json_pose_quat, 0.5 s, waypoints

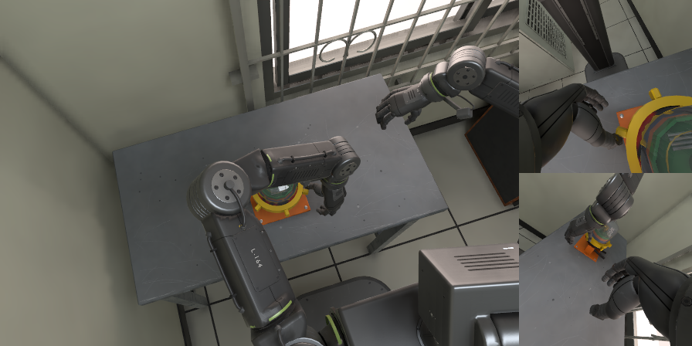R 486 -178 195, 0 0 -100, 17 99 0, 44, tips 12 11 105, 18 68 106, 3 68 105, -10 68 102, -23 70 92. L 399 49 77, 40 33 -85, 84 25 49, 54, tips 12 -7 105, 18 -73 106, 3 -73 105, -11 -74 102, -23 -74 92. Base. Camera 128 219 1044, 37 -5 -93, -29 -96 -6
{"right": {"position": [0.486, -0.178, 0.195], "rotation": [0.001, -0.087, -0.996, -0.001], "gripper": 0.044, "thumb": [0.012, 0.011, 0.105], "index": [0.018, 0.068, 0.106], "middle": [0.003, 0.068, 0.105], "ring": [-0.010, 0.068, 0.102], "little": [-0.023, 0.070, 0.092]}, "left": {"position": [0.399, 0.049, 0.077], "rotation": [0.070, 0.553, 0.788, 0.261], "gripper": 0.054, "thumb": [0.012, -0.007, 0.105], "index": [0.018, -0.073, 0.106], "middle": [0.003, -0.073, 0.105], "ring": [-0.011, -0.074, 0.102], "little": [-0.023, -0.074, 0.092]}, "base": [0.000, 0.000, 0.000]}

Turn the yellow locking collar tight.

{"right": {"position": [0.485, -0.178, 0.195], "rotation": [0.000, -0.087, -0.996, -0.001], "gripper": 0.045, "thumb": [0.013, 0.011, 0.105], "index": [0.018, 0.069, 0.106], "middle": [0.003, 0.067, 0.105], "ring": [-0.010, 0.069, 0.102], "little": [-0.023, 0.069, 0.092]}, "left": {"position": [0.416, 0.020, 0.078], "rotation": [0.040, 0.481, 0.835, 0.264], "gripper": 0.053, "thumb": [0.014, -0.008, 0.104], "index": [0.018, -0.074, 0.106], "little": [-0.023, -0.076, 0.091]}}
